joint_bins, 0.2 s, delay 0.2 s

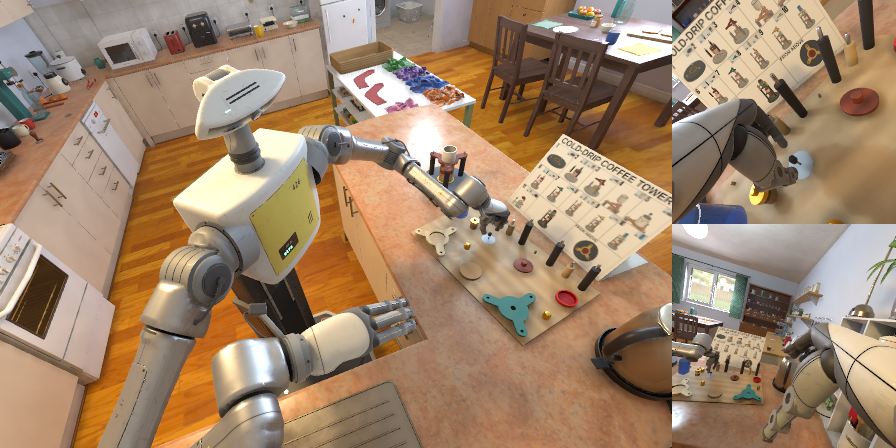R joints 10 71 10 138 -88 45 -157, 410 -167 417, 18 61 -77, 74 43 52, 104, tips 9 -10 133, 25 112 135, 7 113 135, -11 113 131. L joints 12 57 -30 109 18 -79 80, 577 476 61, 0 0 -100, -77 -64 0, 19, tips 15 -26 134, 16 -76 136, 7 -47 80, -11 -43 72. Torso joints 882. Base. Camera 529 -396 927, -40 58 -71, 88 45 -13

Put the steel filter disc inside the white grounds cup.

128 128 128 128 128 128 128 255 128 128 128 128 128 128 128 128 128 128 128 128 128 127 127 126 127 129 128 24 128 126 128 128 131 128 128 128 128 128 128 128 128 128 128 128
